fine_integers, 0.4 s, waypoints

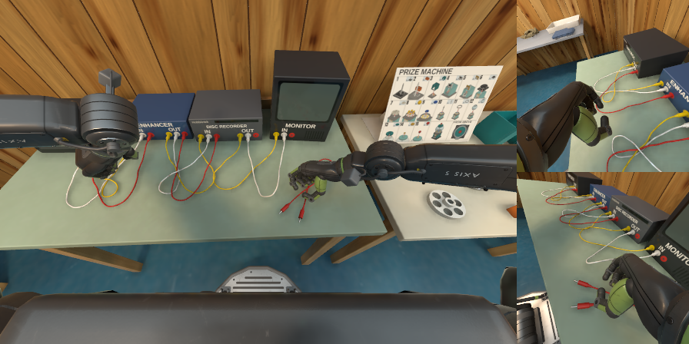R 348 -117 871, -26 30 -92, 75 66 0, 7, tips 17 31 107, 18 63 108, 7 44 74, -10 40 66, -22 40 59. L 383 340 980, 40 8 -91, 19 -98 0, 7, tips 18 -31 107, 18 -63 108, 6 -43 74, -10 -40 66, -22 -39 60. Base. Head 0 54. Camera 94 0 1326, 59 0 -81, 0 -100 0
34795,-11704,87107,-11369,-25108,-2438,747,1749,3087,10666,1768,6315,10781,654,4354,7437,-984,3989,6602,-2159,3957,5906,38305,33952,98041,-30210,-2945,-6389,720,1771,-3076,10689,1796,-6274,10783,578,-4318,7395,-968,-4020,6575,-2168,-3941,5982,0,0,0,6,9408

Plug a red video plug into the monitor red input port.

34395,-11904,85907,-11254,-25166,-2361,779,1764,3065,10638,1801,6222,10756,651,4364,7458,-993,4036,6628,-2057,3959,5804,38328,34065,97958,-30220,-2946,-6381,692,1771,-3143,10749,1741,-6286,10782,663,-4384,7398,-973,-4022,6557,-2154,-3943,5985,-56,7,2,-13,9406
